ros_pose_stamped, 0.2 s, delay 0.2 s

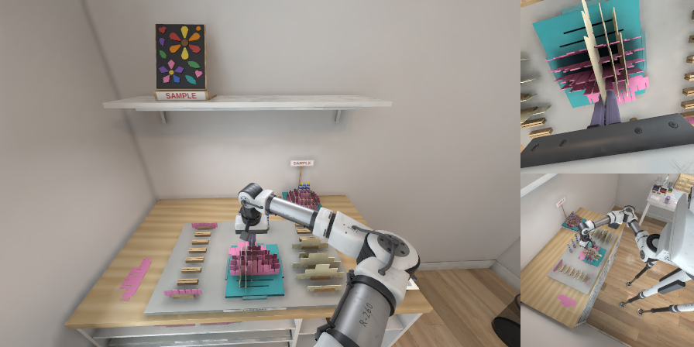R 710 12 104, 1 1 -100, 0 100 1, 0. Base. Camera 261 -3 658, 87 -3 -49, -4 -100 0
pose: {position: {x: 0.7099, y: 0.0119, z: 0.1038}, orientation: {x: 0.001, y: 1.000, z: 0.006, w: 0.004}}
gripper: {position: 0.0004}
base: {forward: 0.0000, left: 0.0000, turn_left: 0.000}

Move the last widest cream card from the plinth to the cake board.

pose: {position: {x: 0.7110, y: 0.0118, z: 0.1125}, orientation: {x: 0.001, y: 1.000, z: 0.006, w: 0.004}}
